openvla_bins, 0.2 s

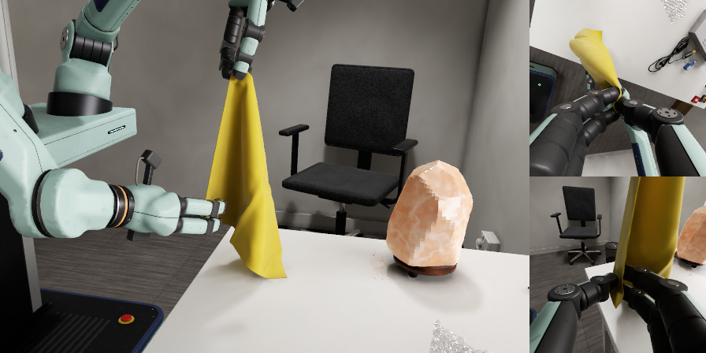R -96 60 806, 60 9 79, 77 21 -61, 0, tips 0 -10 177, 15 9 178, -15 7 179. L -41 -177 759, -18 97 -16, 35 -9 -93, 0, tips 0 7 178, 15 -7 179, -15 -7 179. Camera 1138, 2 -95 -30

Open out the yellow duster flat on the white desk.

128 128 128 128 128 128 0 128 128 128 128 126 128 128 128 128 128 128 128 128 128 128 0 128 128 128 128 128 128 128 128 128
